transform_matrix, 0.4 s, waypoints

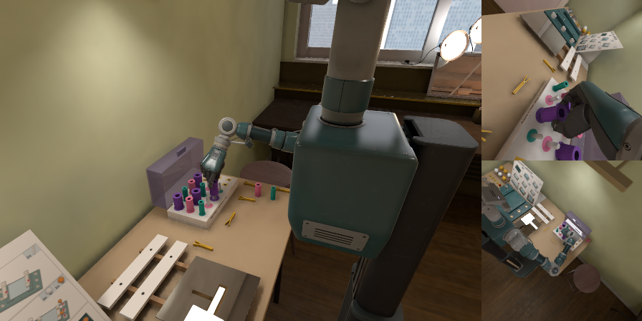R 459 -279 118, 19 -1 -98, 2 100 -1, 18, tips 15 23 124, 15 67 125, 7 45 63, -10 43 56, -22 42 51. Base. Camera 66 455 687, 31 -81 -49, -94 -35 -1
matrix: -0.982 0.019 0.190 0.459 0.018 1.000 -0.010 -0.279 -0.190 -0.006 -0.982 0.118; gripper: 0.018; thumb: 0.015 0.023 0.124; index: 0.015 0.067 0.125; middle: 0.007 0.045 0.063; ring: -0.010 0.043 0.056; little: -0.022 0.042 0.051
base: 0.000 0.000 0.000

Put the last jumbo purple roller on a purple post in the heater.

matrix: -0.979 0.019 0.202 0.459 0.019 1.000 -0.001 -0.280 -0.202 0.003 -0.979 0.096; gripper: 0.022; thumb: 0.015 0.020 0.124; index: 0.014 0.070 0.126; little: -0.021 0.041 0.051
